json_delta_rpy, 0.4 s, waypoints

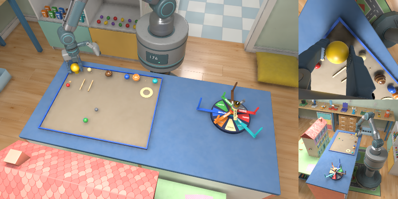R 388 -424 34, 0 1 -100, -50 87 1, 51. Base. Camera 1154 190 1009, -54 -14 -83, -22 97 -1

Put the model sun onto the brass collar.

{"arm": {"position": {"x": 0.5, "y": 3.6, "z": 26.1}, "grip": 0.50}}
